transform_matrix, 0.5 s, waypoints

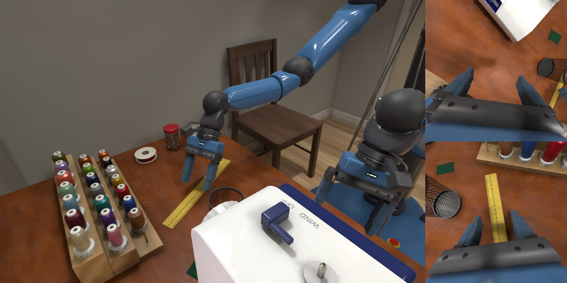R 826 -170 790, 52 25 -82, 43 -90 -1, 63. L 674 156 846, 34 -4 -94, 52 -83 23, 94. Camera 1064 313 1251, -45 -72 -53, -83 55 -6
right matrix: 0.741 0.430 0.515 0.826 0.350 -0.903 0.251 -0.170 0.573 -0.006 -0.819 0.790; gripper: 0.063
left matrix: 0.784 0.517 0.343 0.674 0.562 -0.826 -0.041 0.156 0.262 0.225 -0.938 0.846; gripper: 0.094

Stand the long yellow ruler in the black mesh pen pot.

right matrix: 0.740 0.430 0.517 0.827 0.350 -0.903 0.250 -0.169 0.574 -0.004 -0.819 0.769
left matrix: 0.784 0.517 0.343 0.673 0.562 -0.826 -0.041 0.156 0.262 0.225 -0.938 0.846
